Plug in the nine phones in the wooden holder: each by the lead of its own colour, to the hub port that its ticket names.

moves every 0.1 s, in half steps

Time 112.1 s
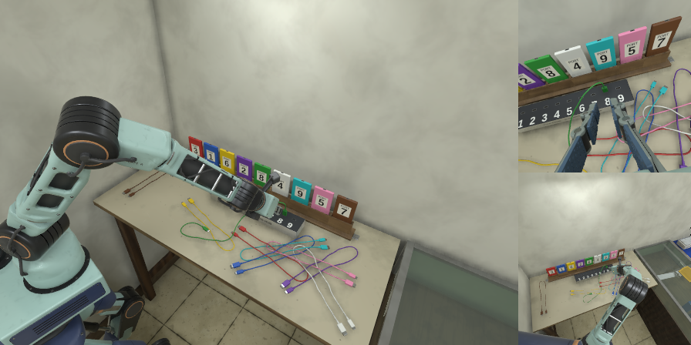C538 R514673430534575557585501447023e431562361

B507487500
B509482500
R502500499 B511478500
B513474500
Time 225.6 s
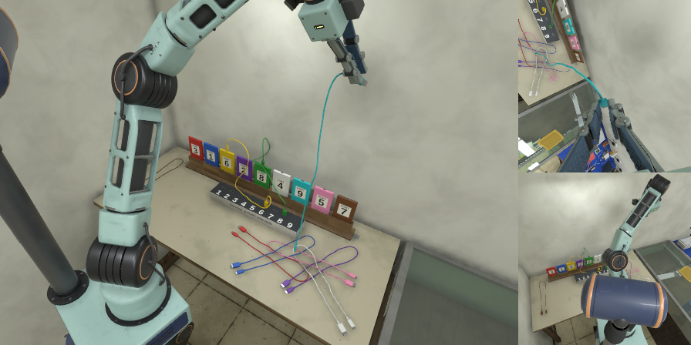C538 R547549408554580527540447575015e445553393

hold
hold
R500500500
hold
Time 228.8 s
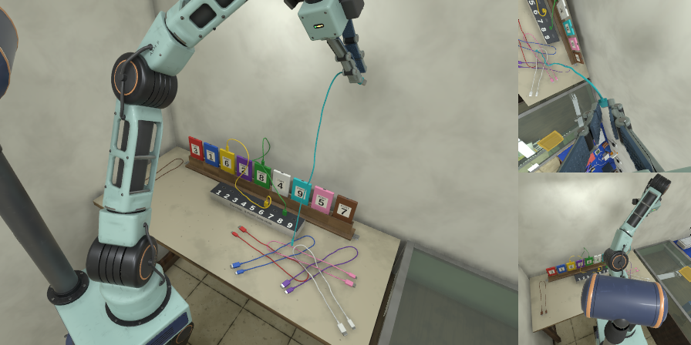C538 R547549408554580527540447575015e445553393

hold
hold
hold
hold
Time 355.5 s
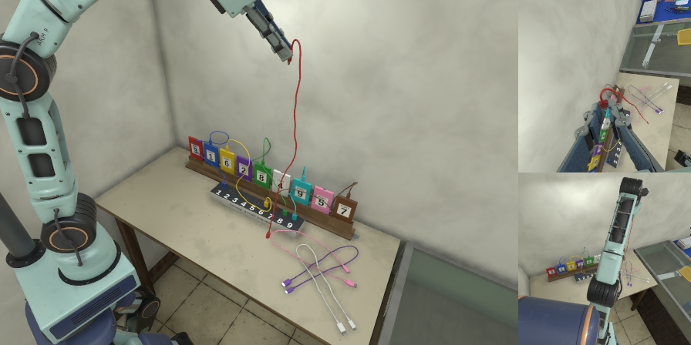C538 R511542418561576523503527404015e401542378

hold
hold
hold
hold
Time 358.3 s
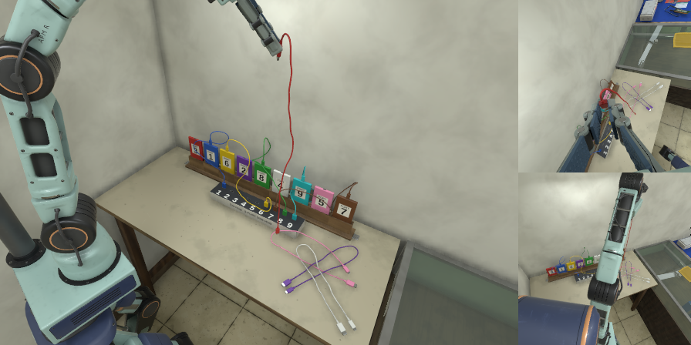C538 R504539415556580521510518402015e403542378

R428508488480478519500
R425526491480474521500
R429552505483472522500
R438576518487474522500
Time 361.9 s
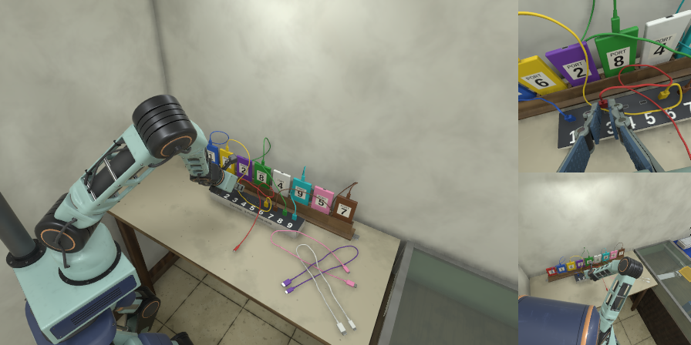C538 R482689472535574557585500447015e456568377

R501518502500500500500
hold
hold
hold
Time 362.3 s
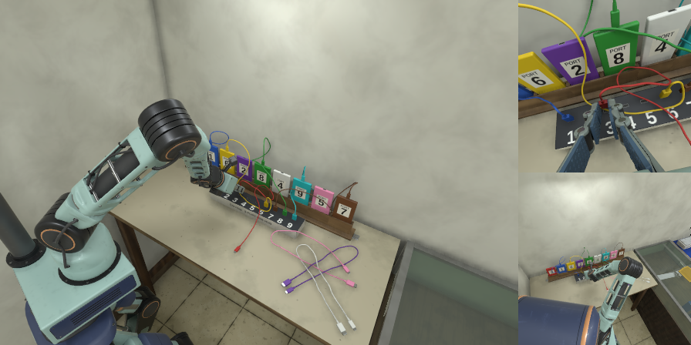C538 R482691473535574557585500447015e458570377

hold
Re493492509
Re477478529
Re465470542
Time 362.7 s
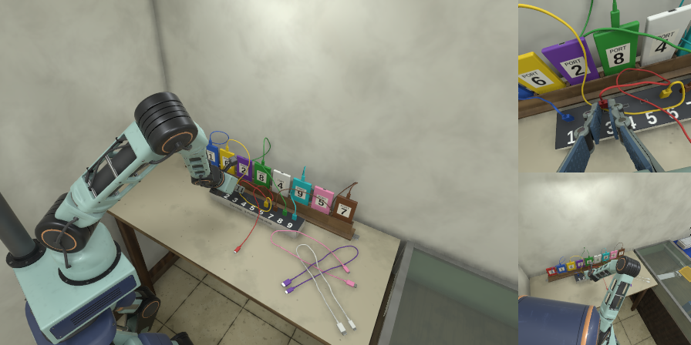C538 R482690473535574558585501448015e456568380

R499502498e464472545
Re464474545
Re464476545
Re464480545
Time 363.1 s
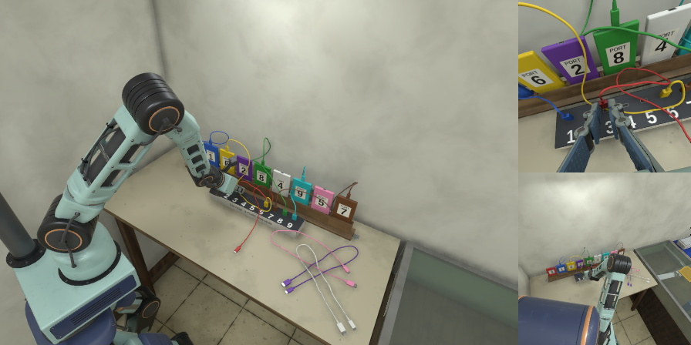C538 R482691472535574558585501448015e449562389

Re465482542
Re465486542
R500500500e465488542
Re465490542
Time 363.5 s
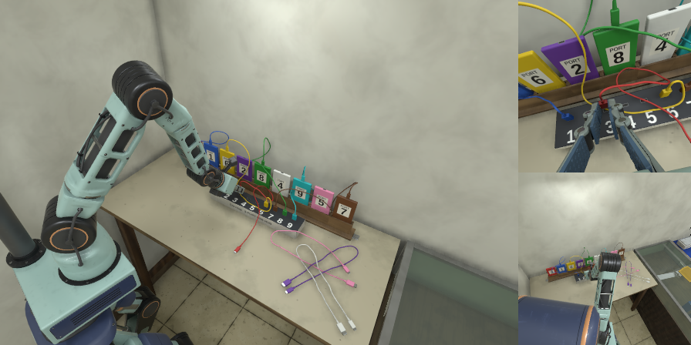C538 R482690473535574558585501448015e441559398

hold
hold
hold
hold
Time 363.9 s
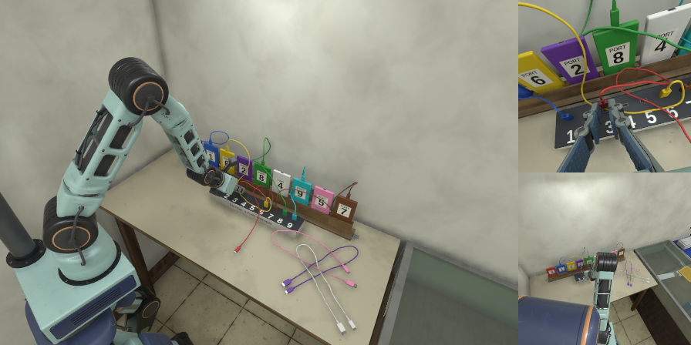C538 R482690473535574558585501447015e439559401

R493500492496500501500
R488502486494500502500
R490508487
R496514495
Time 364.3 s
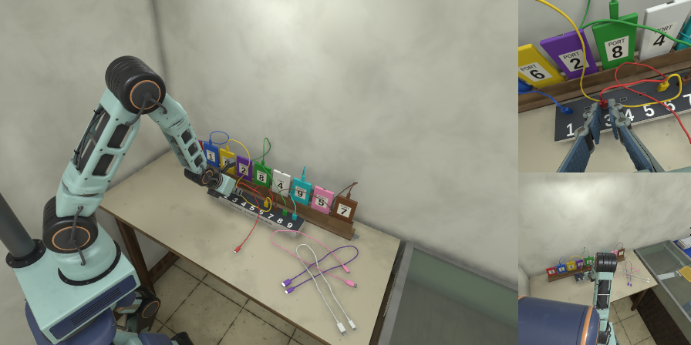C538 R480692470534575556585500447015e438558400

R500514500
R501508504
R505502507
R506500510
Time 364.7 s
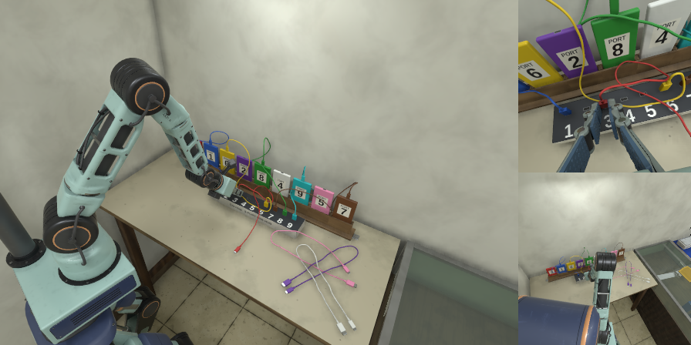C538 R481693471534575556585500447015e439559402

R509500511
R507500512
R505500507
R501498504500500500500
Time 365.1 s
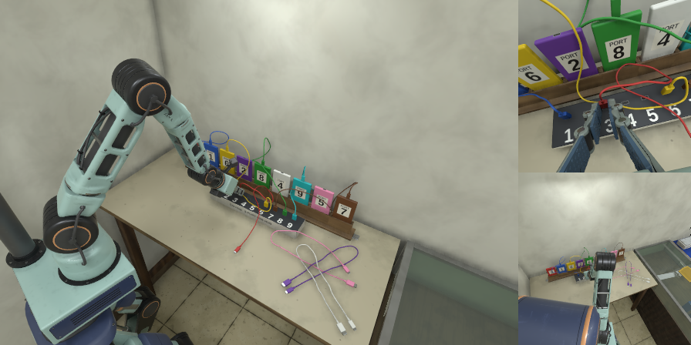C538 R482693473534576555585500447015e439560403

R501498502
R499500498
hold
R499502498
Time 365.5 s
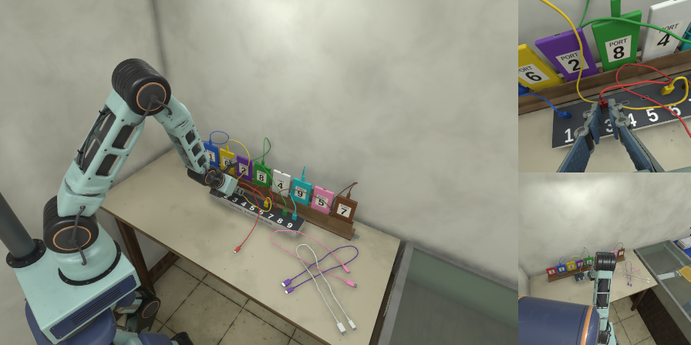C538 R482693473534576556585500447015e439560402

R499506498
R499512498
hold
hold
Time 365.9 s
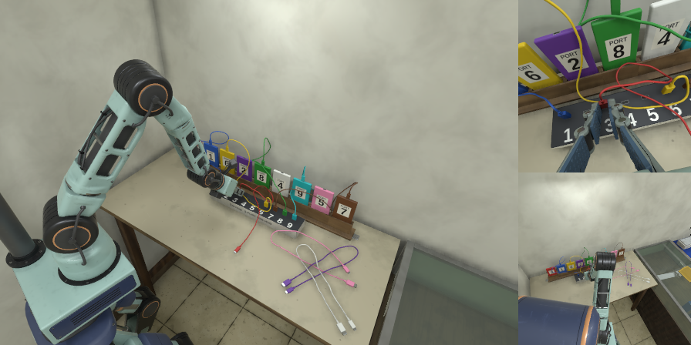C538 R482694473535575556585500448015e440560403

R499514498
R499520498
R499524498
R499528498
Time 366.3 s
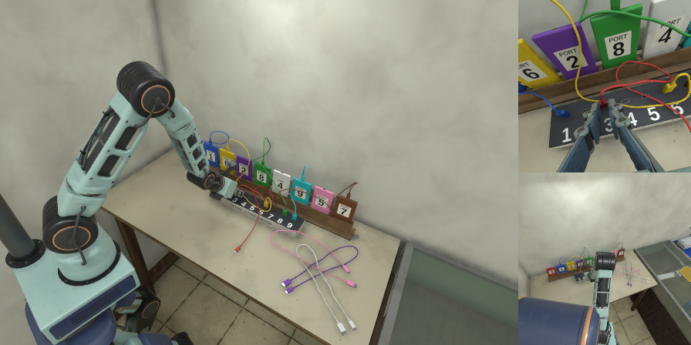C538 R482695473535574557585500448015e441562404

R499524498
R499524498
hold
hold
R499516498
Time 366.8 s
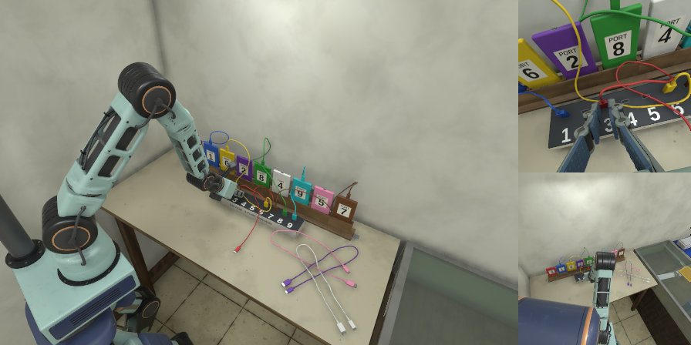C538 R482696473535574558585500448015e442562404

R500508500
R500502500
R500498500
hold
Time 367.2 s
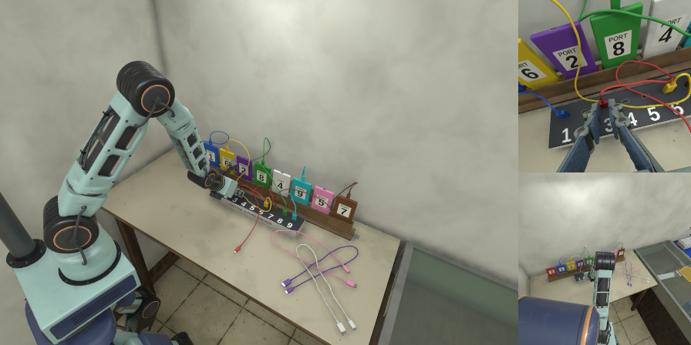C538 R482695473534575556585500447015e441561404

hold
R499498498501500502510
R499498498501500502508
R500498500500500500500
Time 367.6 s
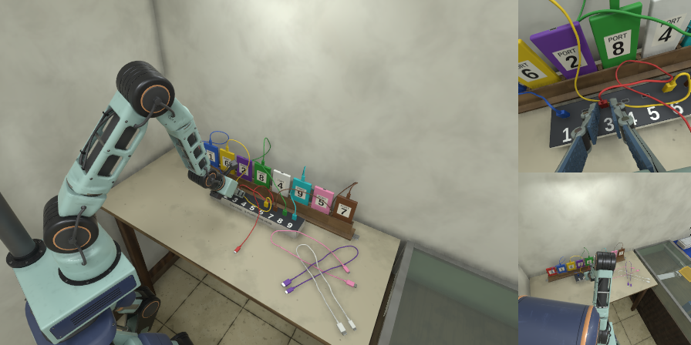C538 R482695472534576556585501447023e441561403

hold
hold
hold
R494488490500500500497
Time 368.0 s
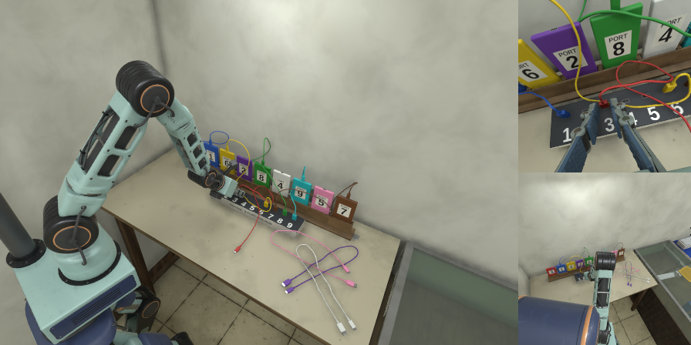C538 R482695473534576556585501447023e441561403

R489476478498500501500
R490464463493500503500
R490462454486500508500
R498468451478500515500
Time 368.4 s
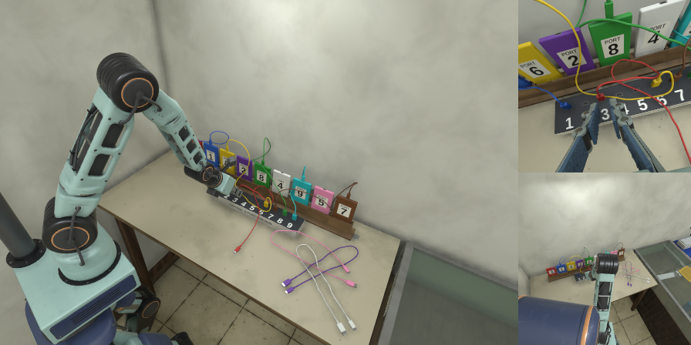C538 R480688466532579552585500447020e434554396

R505478453471500518500
R514484455467500520500
R513488462468500522500
R514492464468500522500
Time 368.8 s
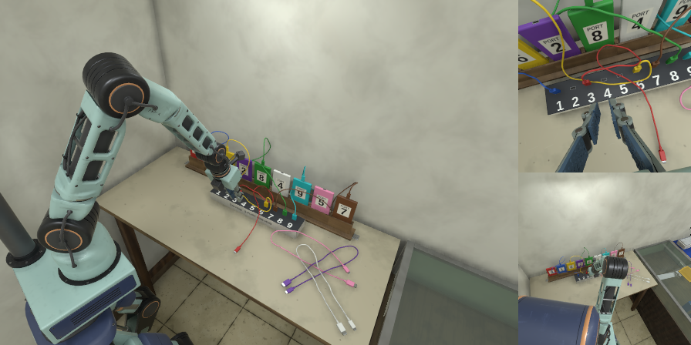C538 R481684456519593532585500447020e435553386

R511496470467500520500
R510498472467500520500
R512498471467500520500
R514500471468502522500
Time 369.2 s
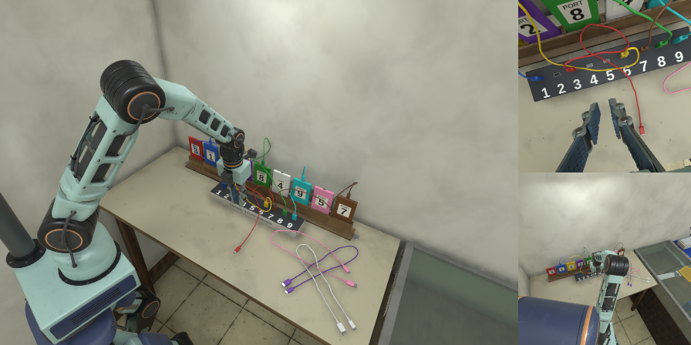C538 R484683450505600508585500448020e441557389

R513500473468502522500e546540529
R513502473467500520500e548546533
R513502473467500520500
R512504471465500520500
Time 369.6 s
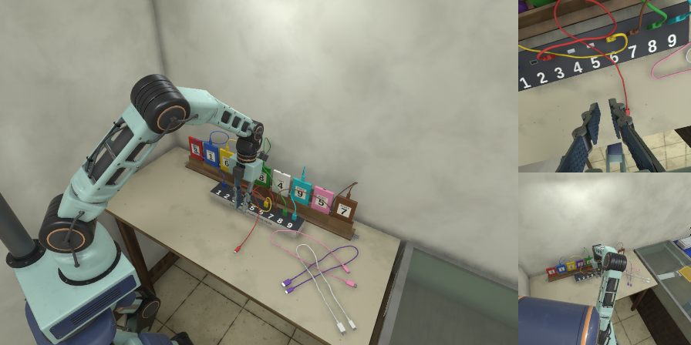C538 R487683444489598484585501447020e451567396

R511506470467500520500
R511508470467500520500
R513510467467500520500
R512516465467500520500
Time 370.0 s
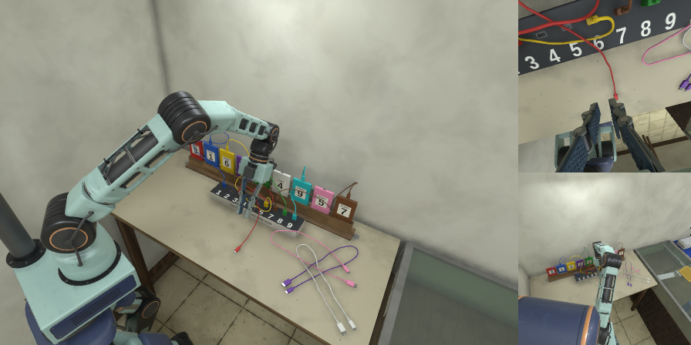C538 R490685438475588460585500447020e459580405

R511522463467500520500
R508532467471500518500
R505540470476498516500
R501544476484498509500
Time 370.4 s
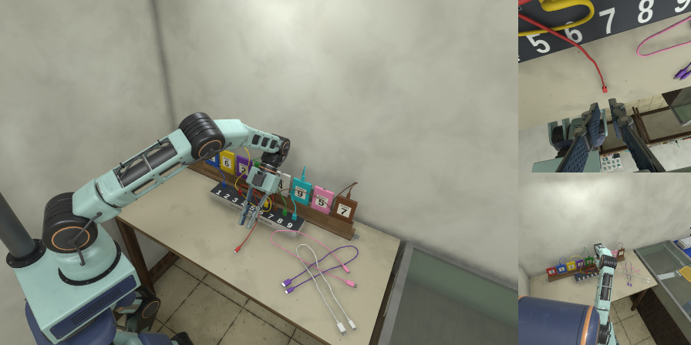C538 R492692430464573442585501447020e466597414

R497540488493500503500
R496524495
hold
R500500500
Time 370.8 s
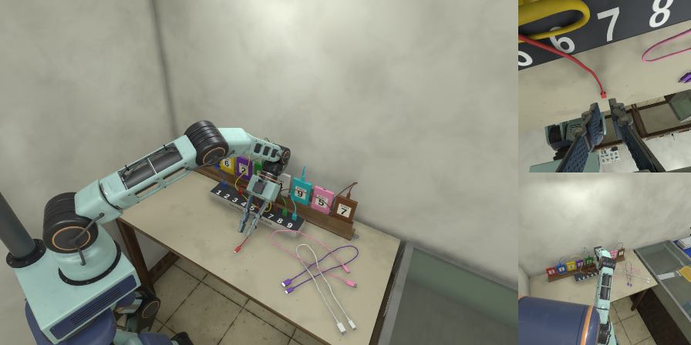C538 R492697429463570440585500447020e467602415

hold
R499502498
R493508488504502499500
R487516477505504496500
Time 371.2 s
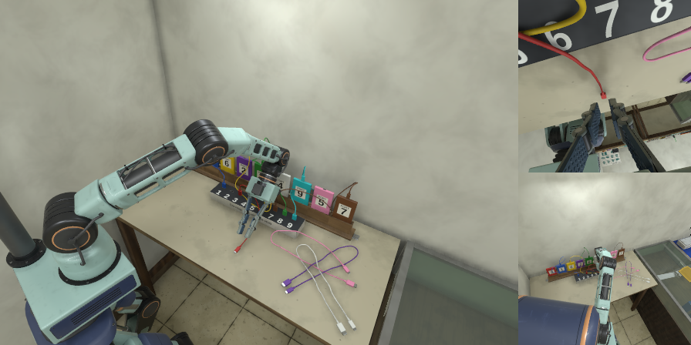C538 R491698427463572441585500447020e467600414

R481524469509508494500
R479530470510508494500e505468459
R483530474507506495500
R490528485504502499500
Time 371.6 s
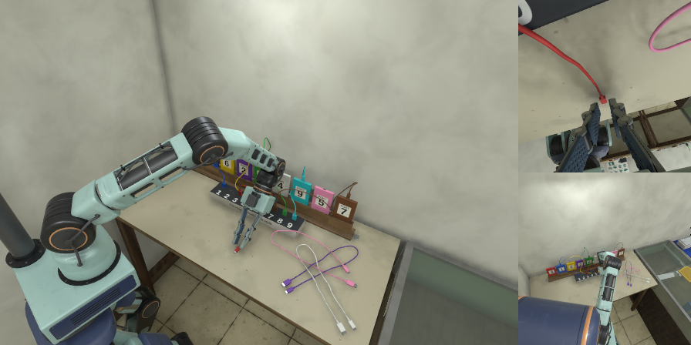C538 R487704421463576447582500443020e468595407

R495522493
R498516494
hold
hold
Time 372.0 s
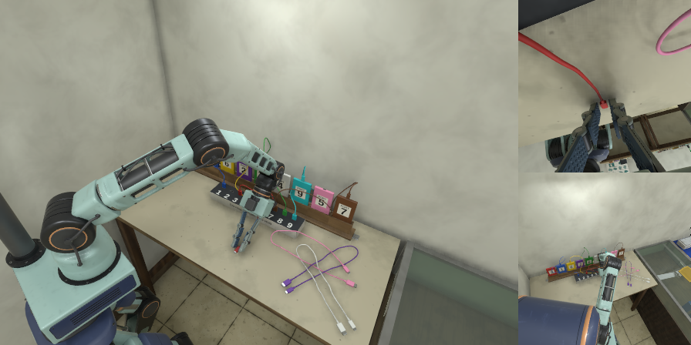C538 R486707420463576447582500443020e468596407

R500504500500500500490
R500504500500500500490
R500504500500500500490
R502502499500500500488
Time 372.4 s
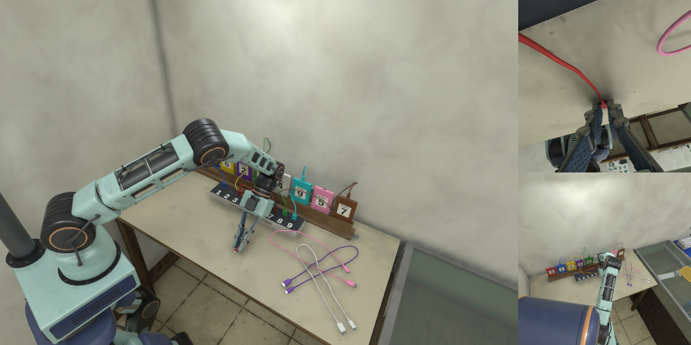C538 R486707420463576447582500443011e468596407

hold
hold
hold
hold
R500482504
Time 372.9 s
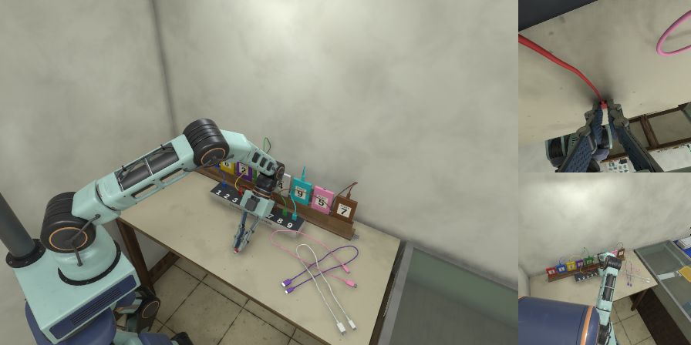C538 R486707420463576447582500443011e468596407

R497460508
R493434514503500497500
R491418514505500496500
R490402517509500494500
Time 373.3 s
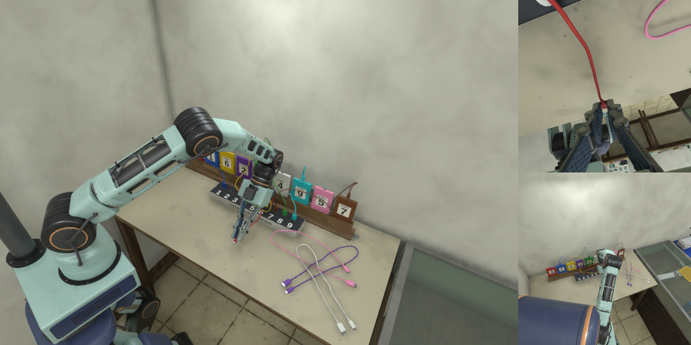C538 R485694423465578449582500443011e464586405

R489400520511500496500
R486398525514500492500e454428467
R482398531518500491500
R478404537518500491500
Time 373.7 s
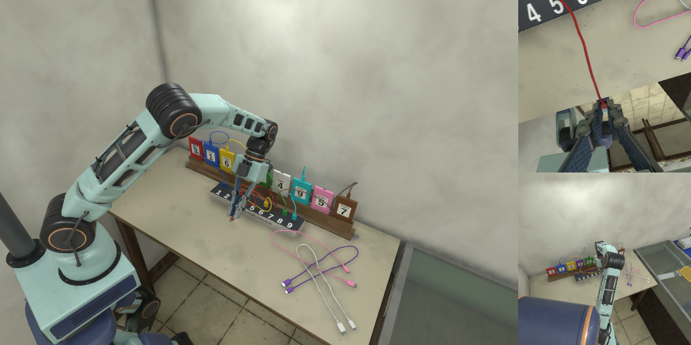C538 R482672428470586458582501443011e453569398

R476410546519500488500
R472416554521500487500
R468420560524500486500
R465428568526500485500
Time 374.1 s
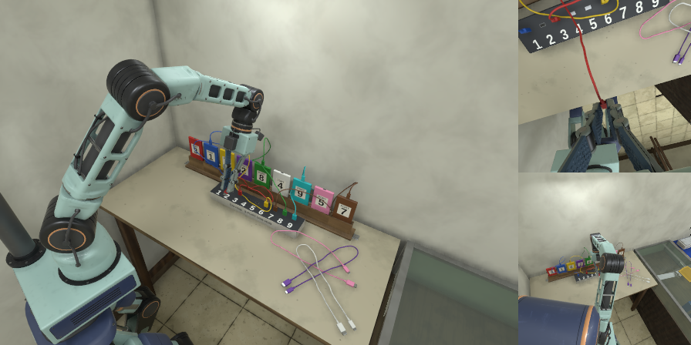C538 R476653439479594473583502444011e439557394

R461436576526500483500
R459446581526500483500
R457454586526498485500
R455462591526498485500
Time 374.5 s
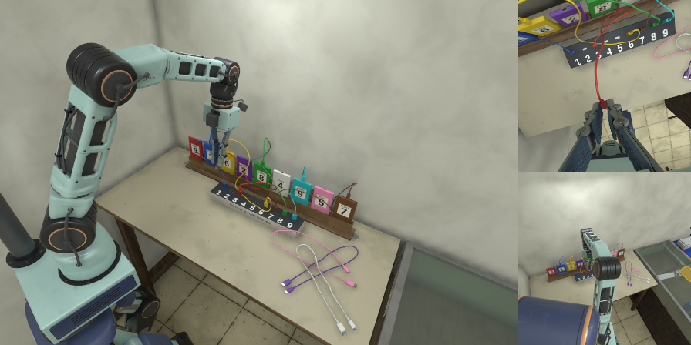C538 R467641457491599492583503444011e426549391

R455468591526498483500
R455474591524500484500
R452474595524500484500
R454474594523498482500
